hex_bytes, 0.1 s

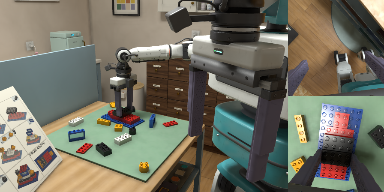R -88 456 1106, 0 100 0, 62 0 78, 62. L 122 209 359, 0 100 0, -42 0 91, 128. Base. Camera 1354, 0 33 94, 100 0 0

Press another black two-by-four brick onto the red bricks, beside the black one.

7FF80182B80080080096A800800800800800800000800800800
